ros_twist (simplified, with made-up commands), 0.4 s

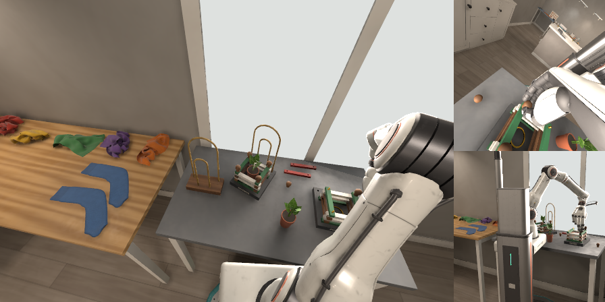R 362 -360 145, -1 0 -100, -100 6 1, 15, tips 21 50 176, 34 84 178, 9 89 178, -14 58 81, -31 59 74. Base. Camera 23 159 792, 71 3 -70, 4 -100 0

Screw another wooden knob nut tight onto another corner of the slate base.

twist: {linear: {x: -0.007, y: -0.002, z: 0.000}, angular: {x: -0.01, y: 0.01, z: -1.73}}
gripper: {position: 0.001}
thumb: {thumb_x: 0.000, thumb_y: 0.000, thumb_z: 0.000}
index: {index_x: 0.000, index_y: 0.000, index_z: 0.000}
middle: {middle_x: 0.001, middle_y: -0.003, middle_z: 0.000}
ring: {ring_x: 0.001, ring_y: 0.004, ring_z: -0.002}
little: {little_x: 0.000, little_y: 0.000, little_z: 0.000}
cmd_vel: {linear: {x: 0.000, y: 0.000}, angular: {z: 0.000}}
